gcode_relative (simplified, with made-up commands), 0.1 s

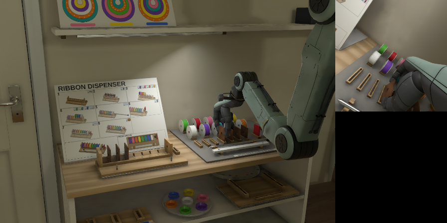R 593 -194 63, 0 0 -100, 94 -33 1, 28, tips 20 23 149, 20 87 150, 8 52 83, -13 48 74. Base. Camera -320 851 542, 74 -61 -28, -64 -77 0

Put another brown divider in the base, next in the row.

G91 G1 X0.2 Y3.6 Z15.9 A0.0 B0.0 C0.0 S13.4
M100 (middle) 0.0 -0.1 -1.5
M100 (ring) 0.0 1.0 -1.3
